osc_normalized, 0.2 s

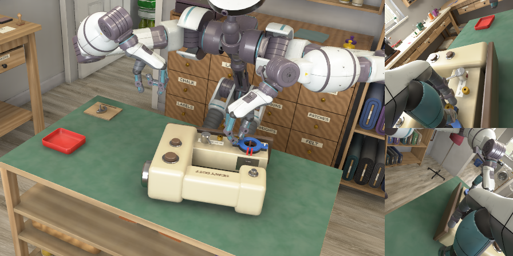R 690 -92 213, 0 0 -100, -27 96 0, 26, tips 21 26 153, 22 90 154, 9 54 93. L 697 235 137, 0 -1 -100, -80 59 -1, 7, tips 22 -43 153, 34 -69 154, 8 -72 154. Base. Camera 1873 538 874, -80 -31 -52, -41 91 8

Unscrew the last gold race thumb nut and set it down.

[0.000, 0.000, 0.000, 0.000, 0.000, 0.000, 0.56, 0.000, 0.000, 0.000, 0.000, 0.000, 0.000, 0.000, 0.000, 0.000, 0.005, -0.006, 0.000, 0.007, -0.005, 0.427, 1.00, 0.000, 0.000, 0.000, 0.000, 0.000, 0.000, 0.000, 0.000, 0.000, 0.000, 0.000, 0.000]
